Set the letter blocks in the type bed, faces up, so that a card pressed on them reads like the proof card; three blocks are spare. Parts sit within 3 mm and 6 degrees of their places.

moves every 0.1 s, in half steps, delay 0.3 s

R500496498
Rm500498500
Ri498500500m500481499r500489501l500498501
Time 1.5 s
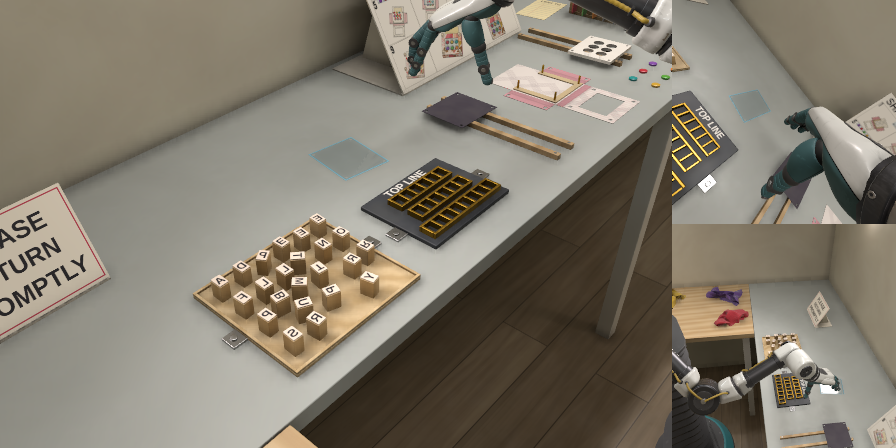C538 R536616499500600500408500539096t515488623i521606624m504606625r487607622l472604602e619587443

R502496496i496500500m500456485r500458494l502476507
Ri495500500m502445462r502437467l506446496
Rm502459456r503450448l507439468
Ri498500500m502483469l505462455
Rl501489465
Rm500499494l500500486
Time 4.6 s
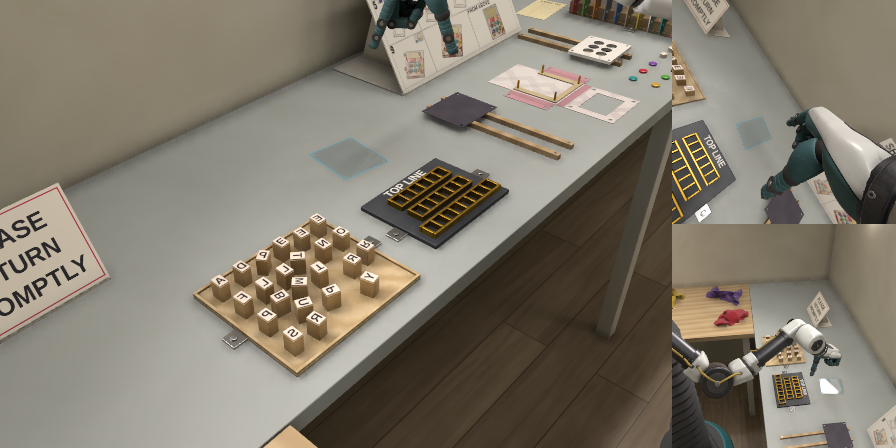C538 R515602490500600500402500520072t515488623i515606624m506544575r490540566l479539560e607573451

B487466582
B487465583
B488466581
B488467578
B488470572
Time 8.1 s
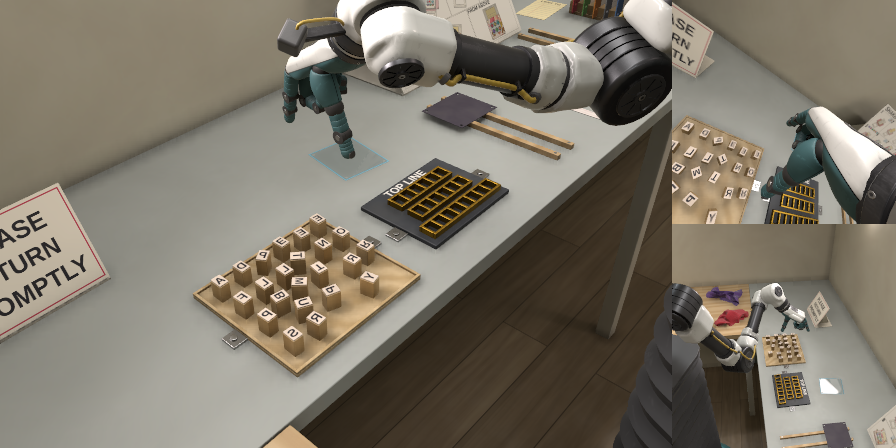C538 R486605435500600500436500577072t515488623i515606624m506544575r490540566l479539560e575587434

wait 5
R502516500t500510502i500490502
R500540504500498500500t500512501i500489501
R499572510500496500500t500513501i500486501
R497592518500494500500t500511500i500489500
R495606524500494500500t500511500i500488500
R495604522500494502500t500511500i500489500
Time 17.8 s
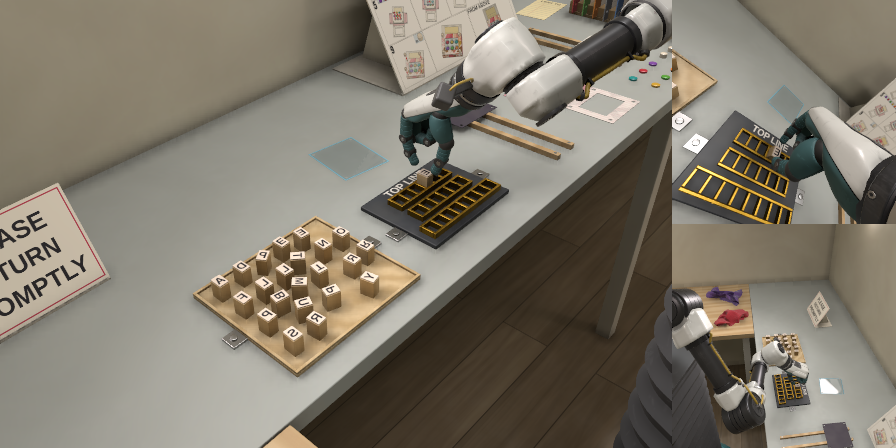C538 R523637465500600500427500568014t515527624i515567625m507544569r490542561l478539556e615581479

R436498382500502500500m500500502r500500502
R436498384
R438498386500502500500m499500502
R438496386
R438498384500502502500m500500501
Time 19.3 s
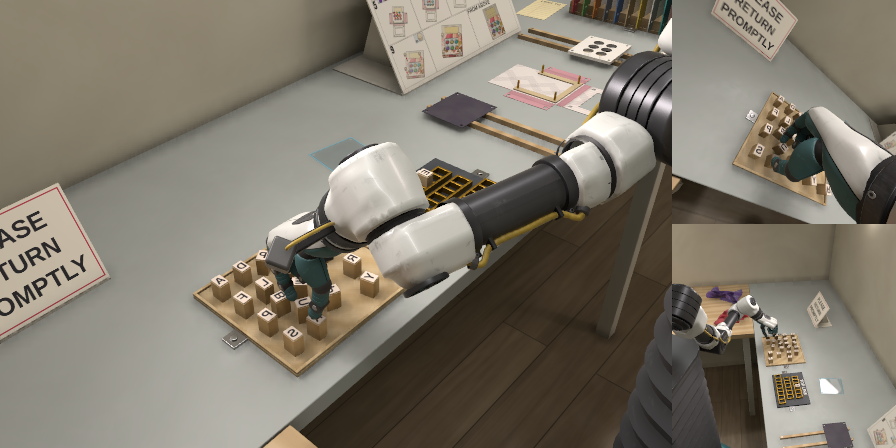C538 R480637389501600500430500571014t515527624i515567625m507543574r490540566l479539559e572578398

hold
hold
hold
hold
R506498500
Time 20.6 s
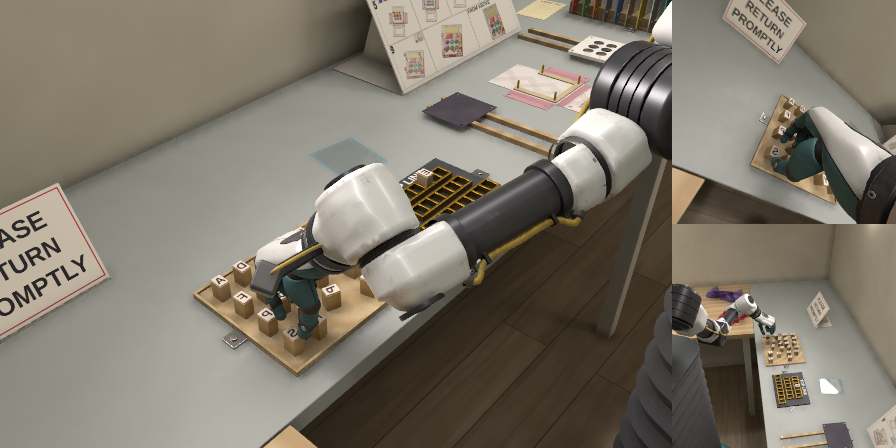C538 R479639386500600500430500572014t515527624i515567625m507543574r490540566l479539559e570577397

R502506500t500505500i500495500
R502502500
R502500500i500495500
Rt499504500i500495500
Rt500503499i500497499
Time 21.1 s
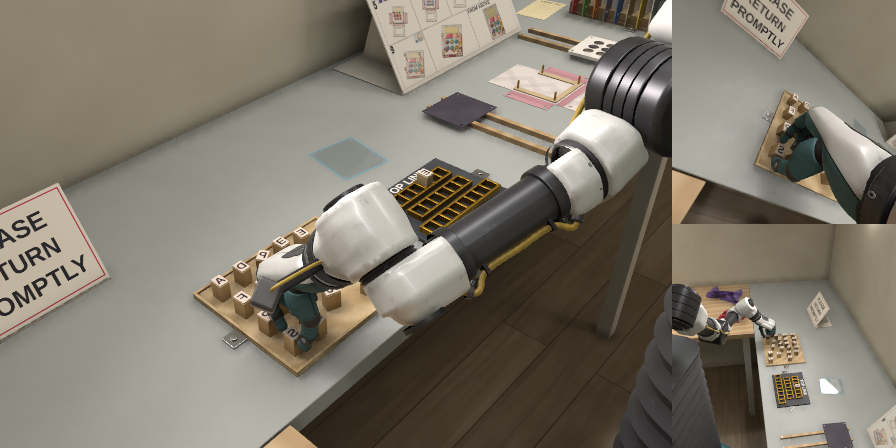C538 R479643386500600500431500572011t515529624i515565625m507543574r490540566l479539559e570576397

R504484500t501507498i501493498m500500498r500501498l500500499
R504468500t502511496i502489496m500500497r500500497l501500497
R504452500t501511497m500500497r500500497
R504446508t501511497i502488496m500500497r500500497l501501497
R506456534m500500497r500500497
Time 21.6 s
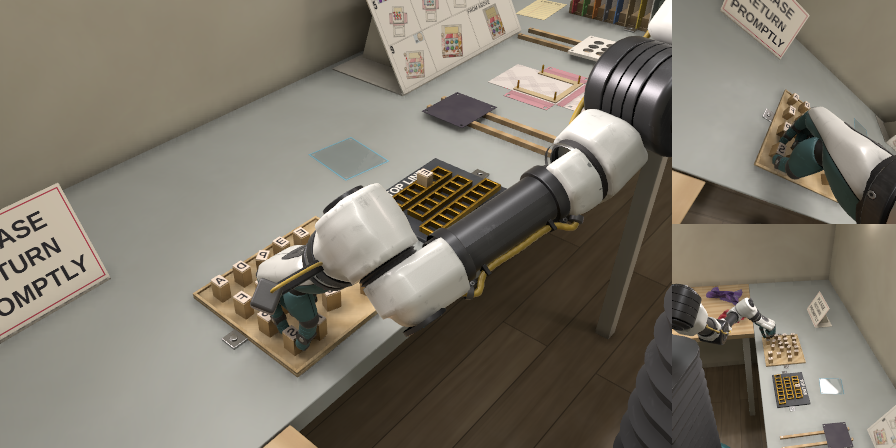C538 R479642386500600500431500573007t515531624i515562625m507544573r490540565l479539559e570577397

R512472569500498500500m500500497r500500497l500500498
R518486609m500500497r500500497l500500498
R525494634500498500500
R534498644500498500500m500500497r500501497l500501498
R542496641
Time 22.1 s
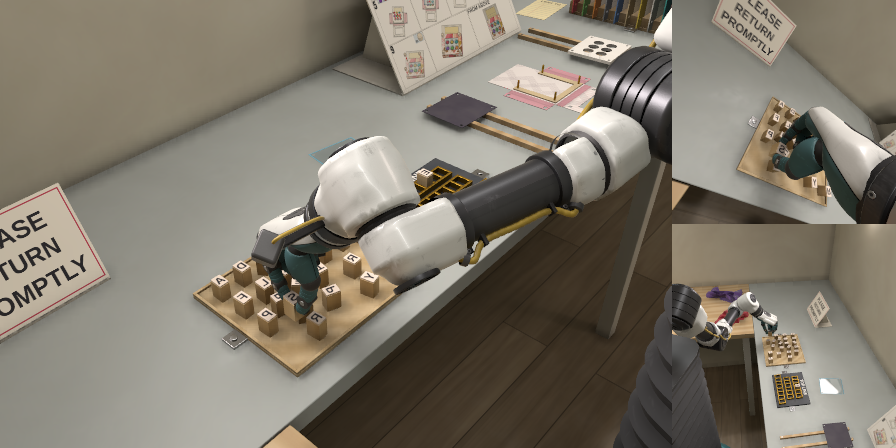C538 R480633395500600500431500572006t516531624i516561625m507544568r490540560l479540555e575584405

R551496633502496500500m500500497l500501498
R559496623
R572498612m500501498r500501499l500501499
R578496604500498500500
R589496595
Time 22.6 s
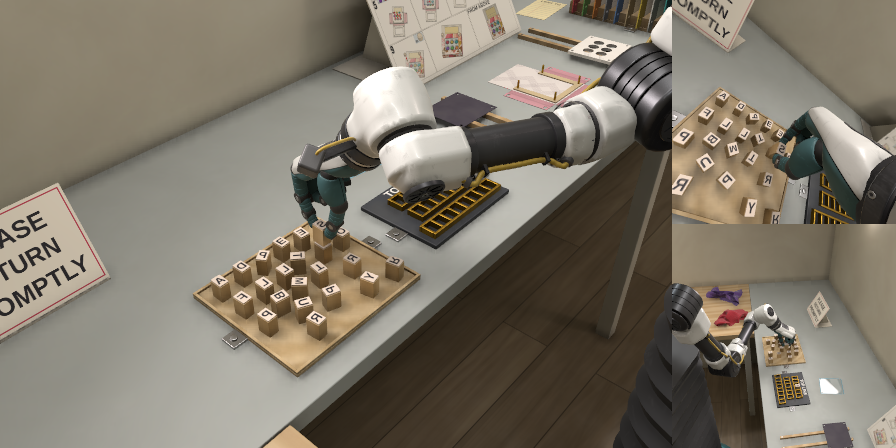C538 R489633430499600500429500570007t515531624i516561625m507544564r490541557l478541552e588593434

R591496587500496498500r499502499
R586498571
R571502556
R546510533
R521518515
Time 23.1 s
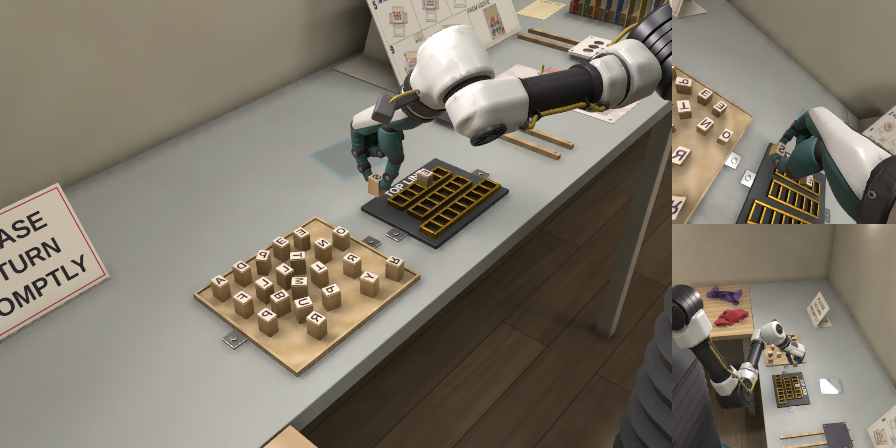C538 R510633454500600500427500569007t515531624i516561625m507545563r490543556l478542551e606588466

R504520502
R500518498
R498510496
hold
hold
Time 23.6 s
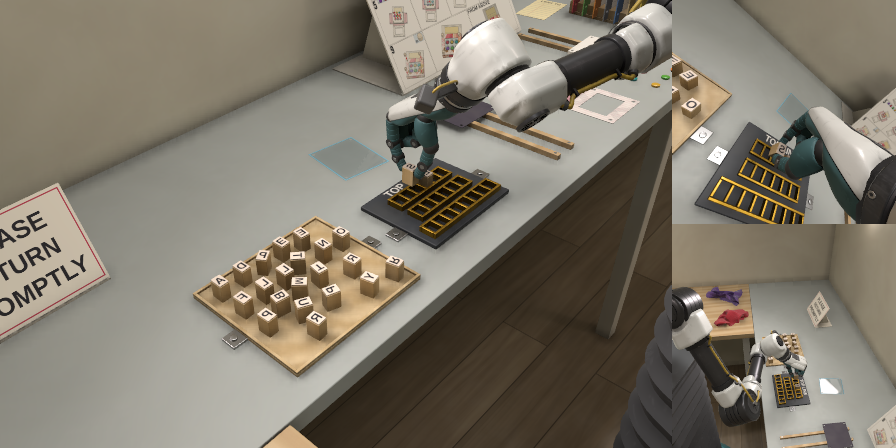C538 R518636461500600500427500569007t515531624i516561625m507545563r490543556l478542551e612585473

hold
hold
hold
R498498498
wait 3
R500502498
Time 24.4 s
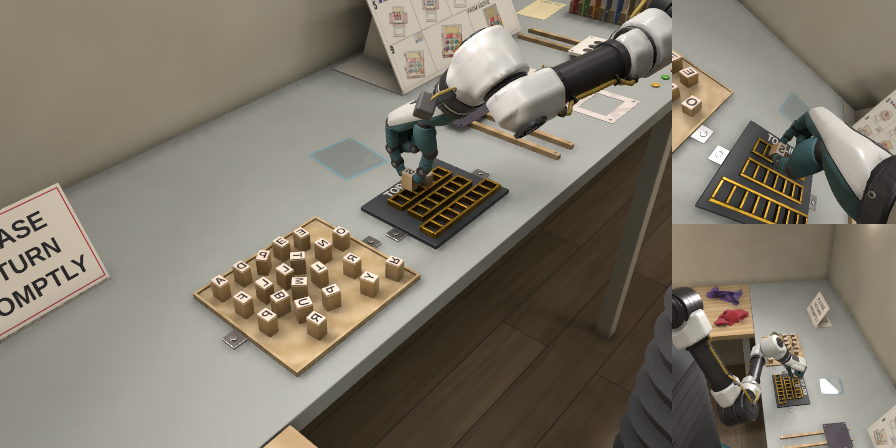C538 R518638461500600500427500569007t515531624i516561625m507545563r490543556l478542551e612585472

R500508498
R500512498
R500512498
R500512498
R500512498
hold
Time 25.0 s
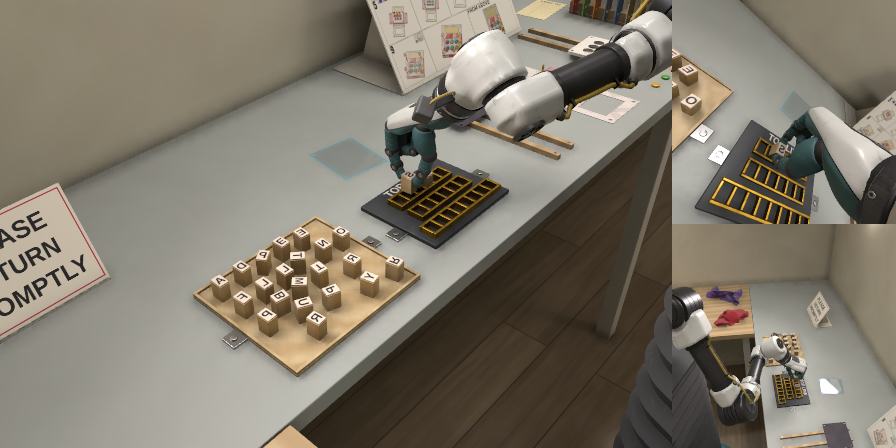C538 R517640461500600500427500569007t515531624i516561625m507545563r490543556l478542551e612586471

hold
hold
R500502498
R500506498t501509498i501492498
R500506498t500503499i500497499
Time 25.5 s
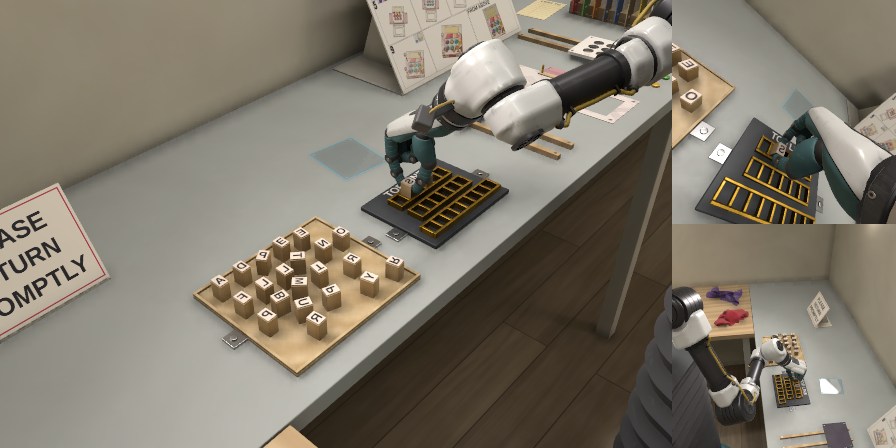C538 R517642461500600500427500569007t516531624i516561625m507545563r490543556l478542551e612587470

R500502498t500499500i500501500
Rt500497500i500503500
Rt500497500i500503500
R500490498
R500480498i500502500m500499503r500498502l500499502
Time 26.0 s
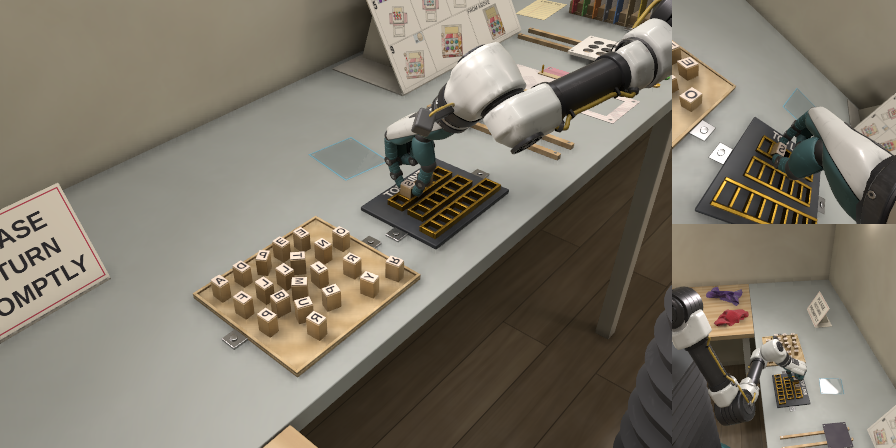C538 R517643461500600500427500569009t515530624i515563625m507545563r490543556l478542551e612587469

R498470498t500499500m500499506r500499504l500499503
R494466496t499500500r501497504l501498506
R477468483500502500500r500499505l500499504
R456476466500504500500m500498504r500500504l500500503
R425486444500506500500r500500504l500500502
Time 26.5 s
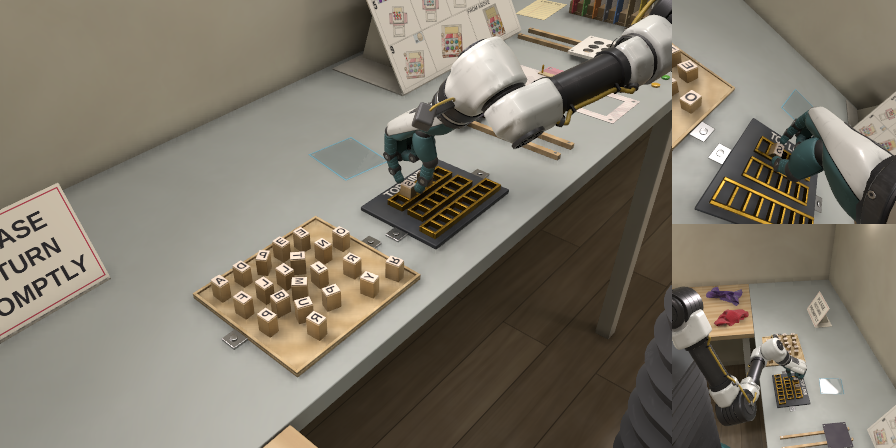C538 R517640461500600500427500569013t515527624i516566625m507544567r490542559l478541553e612586471

R400494428502506500500m499499503r500500502
R384496416502508500500r500500502l501500501
R384498416500508500500m500501502r500500502l501500501
R394502422500506500500
R409506435500506502500i499499500
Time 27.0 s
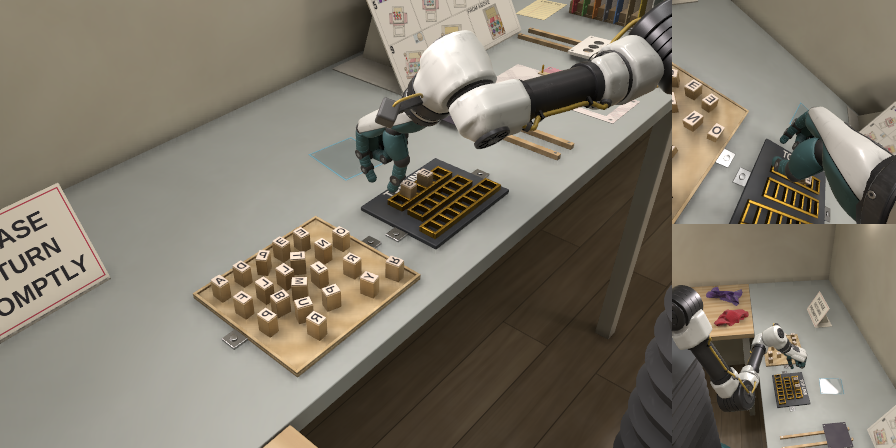C538 R501636450500600500430500572012t514528624i516567625m506542572r490540564l478540558e594592449

R440506455m500501501l500499501
R469504476t501500500
R490502491
hold
hold
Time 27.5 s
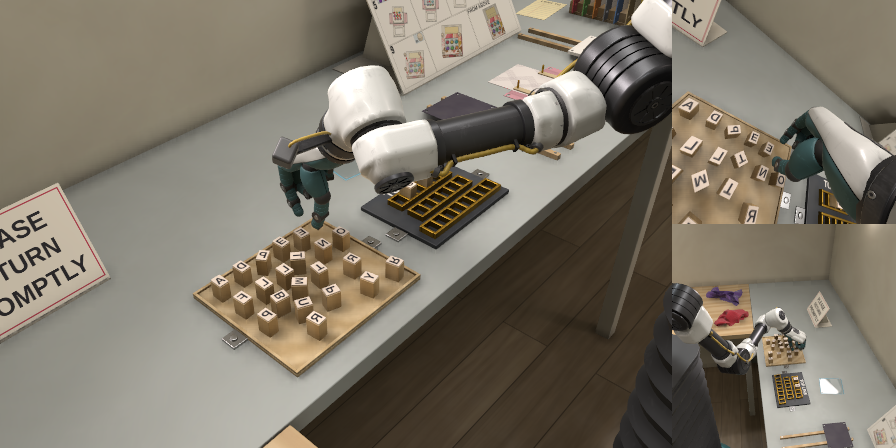C538 R479637434500600500434500575012t514528624i515566625m507543574r490540566l479539559e575588429

hold
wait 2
R504496500
hold
R504496502
hold
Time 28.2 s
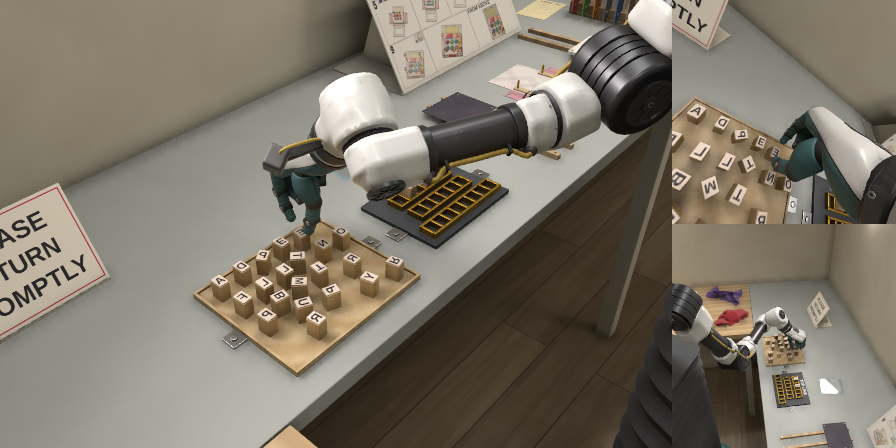C538 R478638433500600500434500575012t515527624i515566625m507543574r490540566l479539560e575587429

hold
R502496498
R502498498
R502506498
R502516498
R502520498
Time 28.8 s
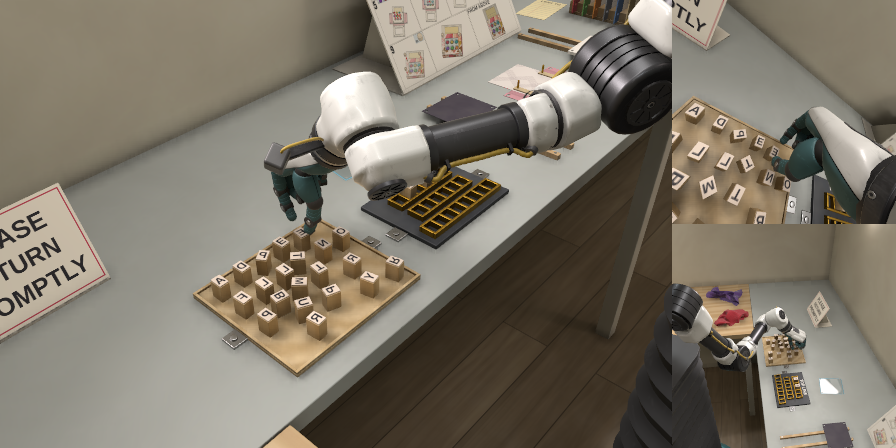C538 R479638433500600500434500575012t515527624i515566625m507543574r490540566l479539560e575588429

R502518498
R502512498
R502506498t500504500i501495500
R502502498
Rt500504500i501495500
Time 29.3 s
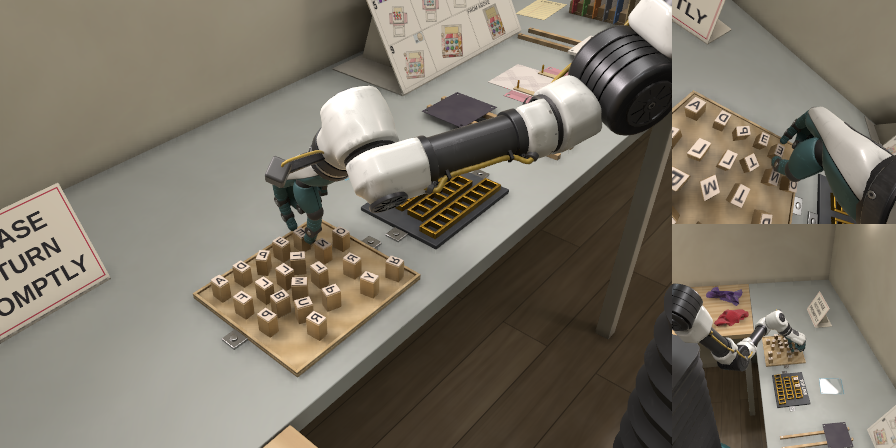C538 R479643433500600500434500575012t515527624i515566625m507543574r490540566l479539560e575587428

Rt499500500i500499500
Rt500504499i500495498m500500499r500500499l500500499
R502484500t501509498i501490497m500500497r500500497l501500497
R504470500t501511497i501489497
R504452500m500500497r500500497l501501497
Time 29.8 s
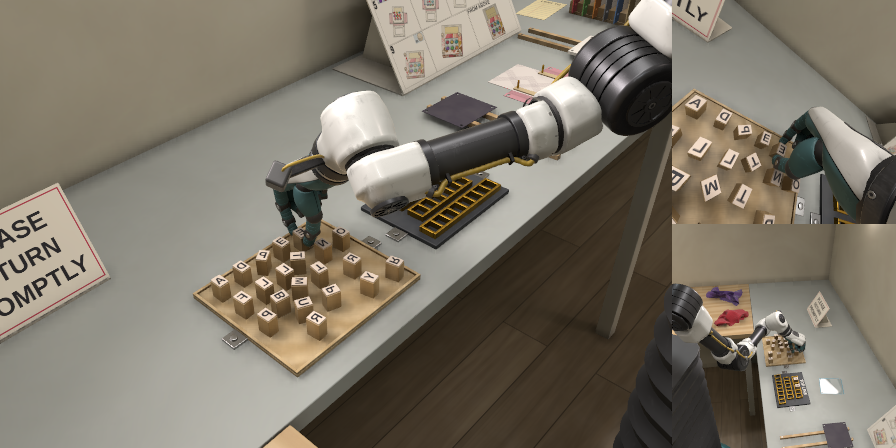C538 R478643433500600500434500575008t515530624i516562625m507543574r490540566l478539560e575587428

R510446505t501512497i502489497m500500497r500500497l501501497
R527454518m500500497r500500497
R550470533502496498500m500500497r500500497l500500498
R579488550500494498500
R597492563500492500500m500500497r500501497l500500498
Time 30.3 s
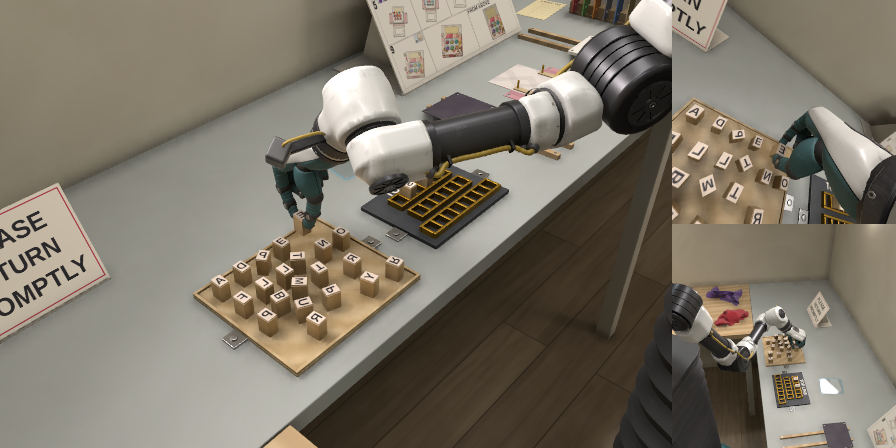C538 R480634435499600500434500575007t515531624i516561626m507544569r490540561l479540555e577589431

R610498570500492500500
R608496570500492500500m500500497l500501498
R595498559500492500500r499501498
R575502548500494500500
R547512529500496498500m500501498r500501499l500501499
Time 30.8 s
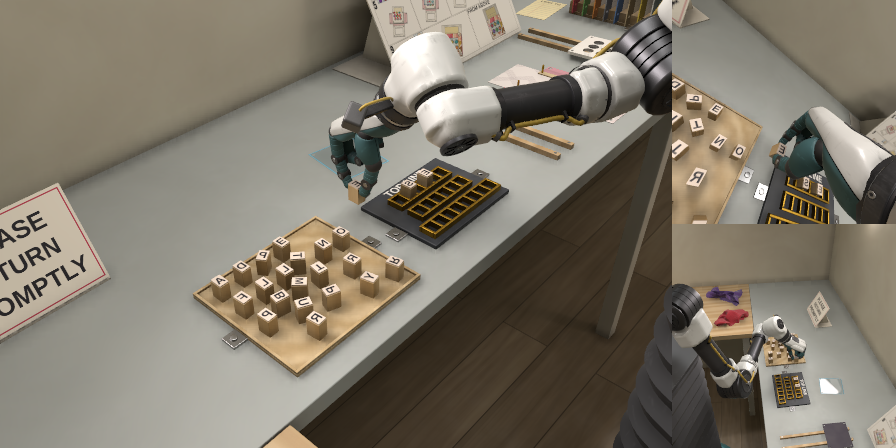C538 R503633450499600500429500571007t515531624i516561626m507544565r490541558l479540552e599592455

R523518513
R506520502
R502518498
R500510498
hold
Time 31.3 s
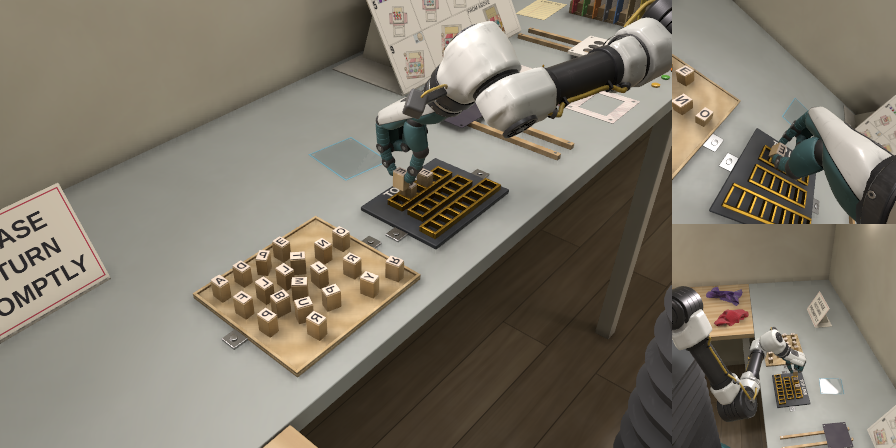C538 R514636457500600500427500568007t515531624i516561626m507545562r490542556l478542551e609588468

hold
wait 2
R498498498
R496498496
hold
hold
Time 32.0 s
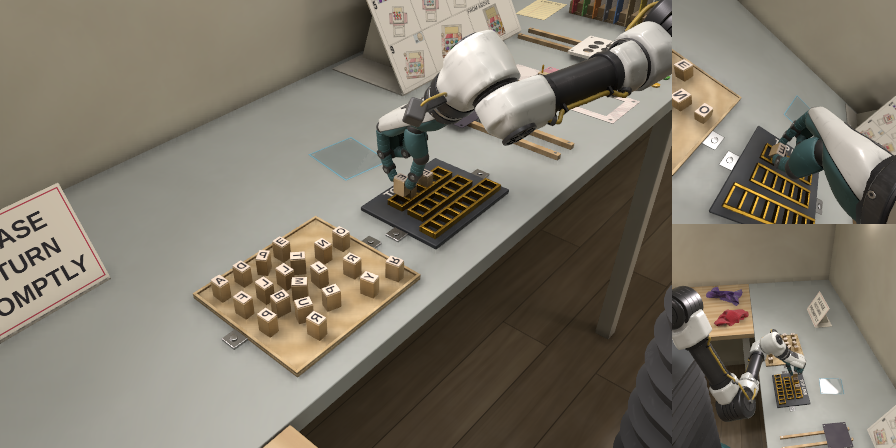C538 R514637457500600500427500568007t515531624i516561626m507545562r490542556l478542551e609588467

hold
R500502498500502500500
R500506498500504500500t502511497r499501499
R500510498
R500512498
R500512498
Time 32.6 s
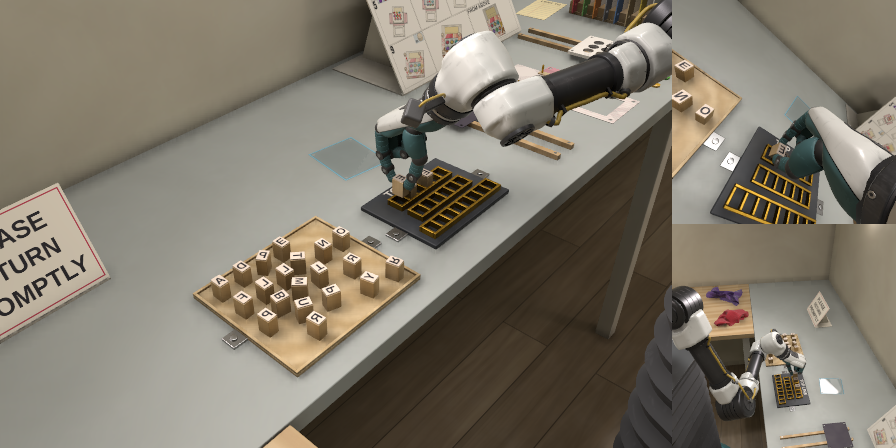C538 R514638457500600500428500569007t515531624i516561626m507545562r490542556l478542551e609589466

R500510498
R500506498
R500502498
hold
hold
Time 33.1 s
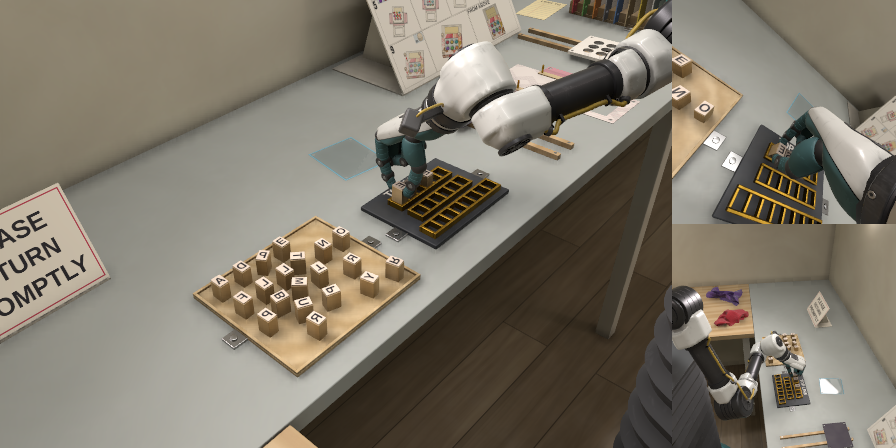C538 R514641457500600500428500570007t516531624i516561626m507545562r490543556l478542551e609590464

hold
R500502498
R500506498t501509498i501492498
R500506498t500503499i500497499
R500502498t500499500i500501500
Rt500497500i500503500
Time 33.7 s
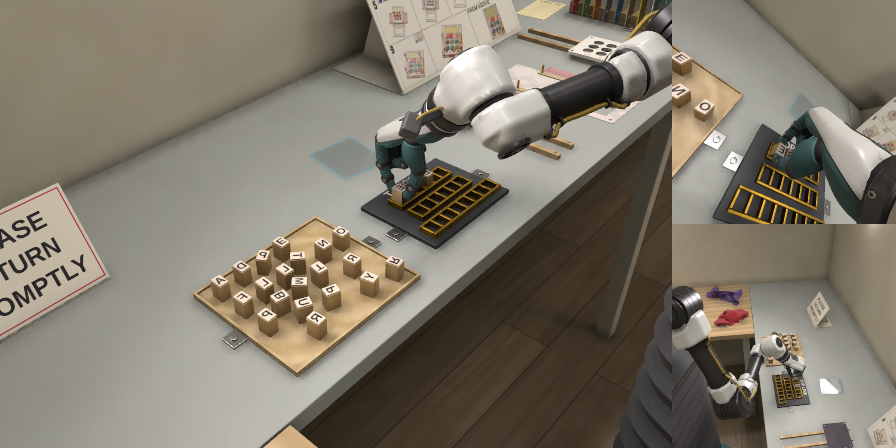C538 R514643457500600500428500570007t516531624i516561626m507545562r490543556l478542551e609590463

Rt500497500i500503500
R500490498
R500480498t500499500i500502500m500499503r500498502l500499502
R500470496m500499506r500499503l500499503
R500466492t500499500i500502500m499500507r500498507l501498506
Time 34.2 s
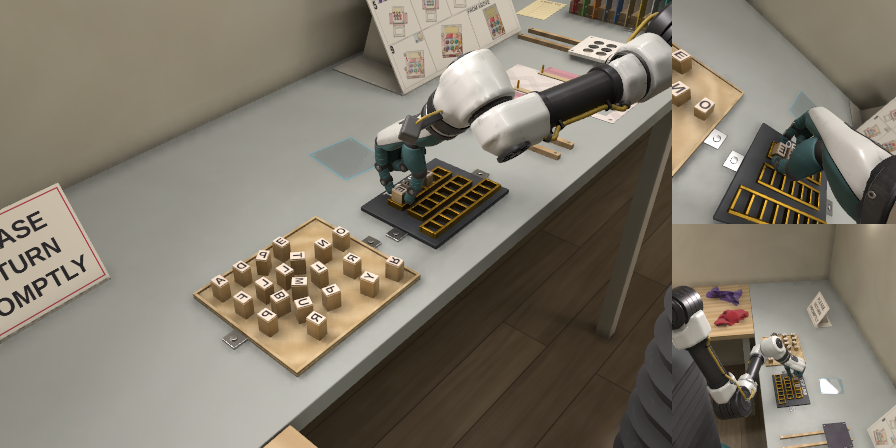C538 R514643457500600500428500570012t516527624i516565626m507545562r490543556l478542551e609590463

R497468476500496500500i499502500m500500503l500500504
R495476454500492500500m500498504l500500502
R492486421500488500500m500499504r500500502l500500502
R490494397500484500500r500500502
R486498381500480500500r500500502
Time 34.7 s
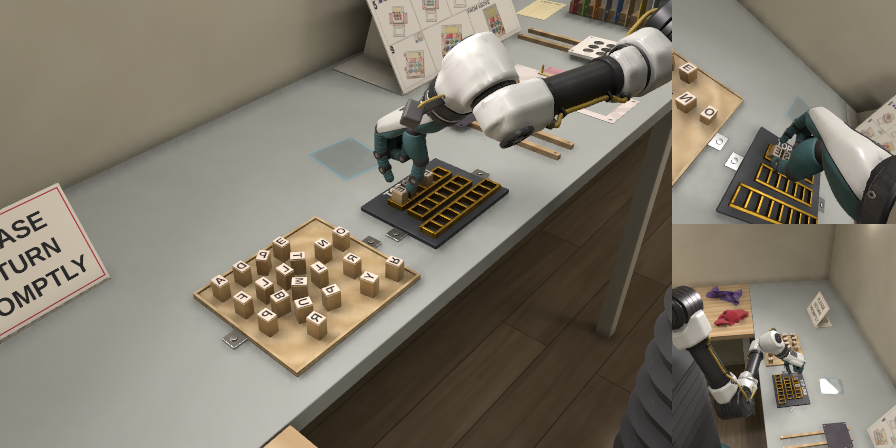C538 R513636453500600500426500568014t515527624i515567626m507543569r490540563l478540556e609591462

R486500381500480500500m500501502r500500502l501500501
R490502391500482500500l501500501
R491506405500484500500
R494508436500488500500l500499501
R496506464
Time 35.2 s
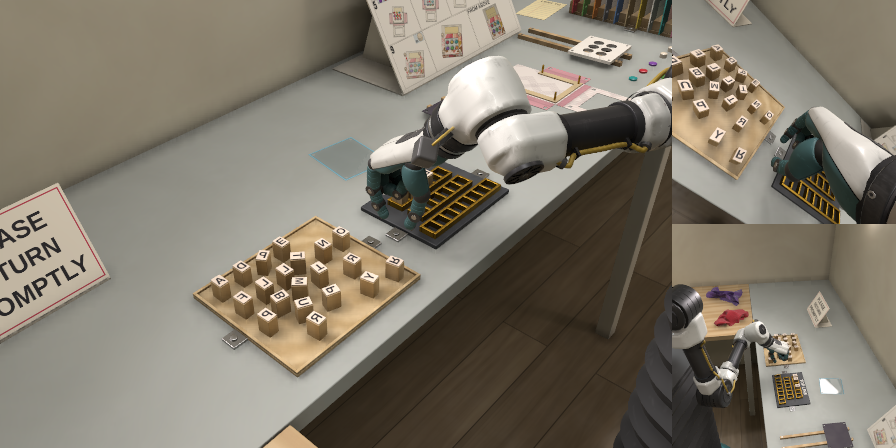C538 R511636426500600500417500556014t515526624i515568626m507543574r490540565l479540558e608597435

R501502486
R502500496
hold
hold
hold
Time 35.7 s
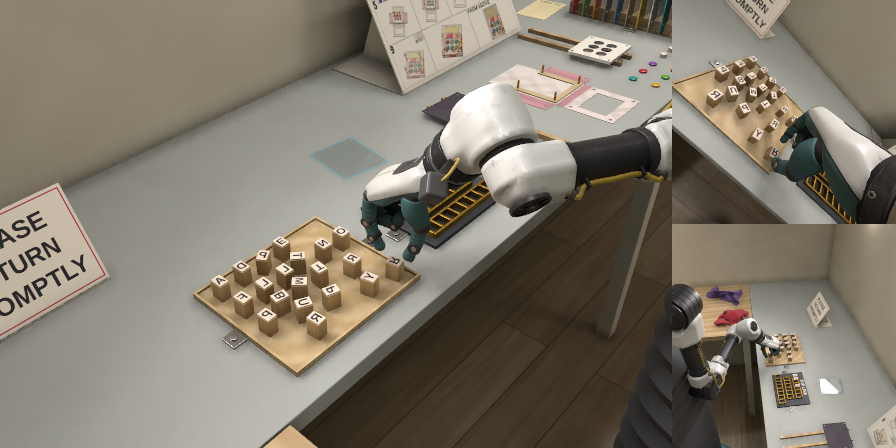C538 R510638417500600500414500552014t515526624i515568626m507543574r490540566l478539559e608597426

R500508498
R502518498
R502522500
R502520500
R500512498
R500508498t499505500i500494500
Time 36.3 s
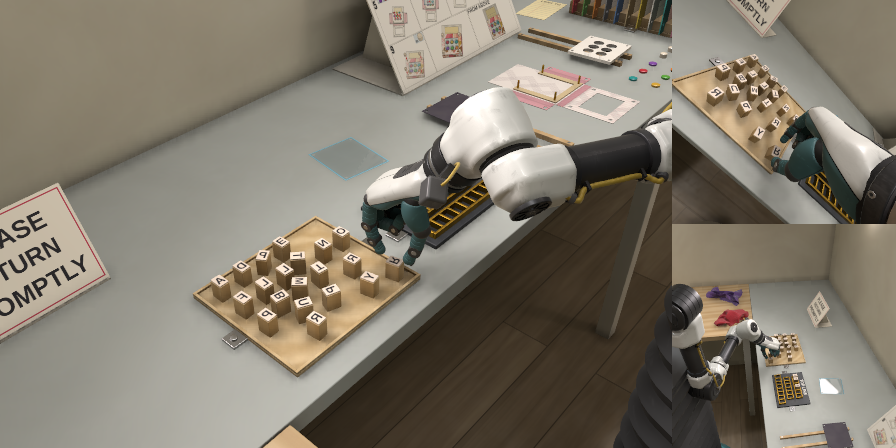C538 R510640417500600500414500552014t515526624i515568626m507543574r490540566l478539559e608597426

hold
R500502498t500505500i501493500
Rt500504500i501494500
R502496498t501504499i501495499
R502484498t501508498i501491497m500500498r500500498l501501498
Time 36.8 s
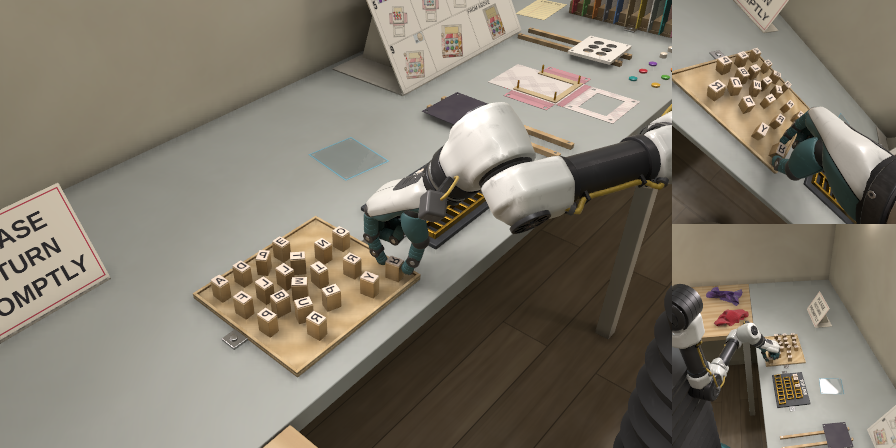C538 R510643417500600500414500552009t515530625i515563626m507544574r490540566l478539559e608597427

R502470500t502512496i502488495m500500497r500500497
R500454500500498500500t501512496m500500497l501501497
R498446504500494500500t501513496i502488496m500500497r500500497
R493456514500478500500m500500497r500500497l500500498
R488470529500458500500m500500497l500500498
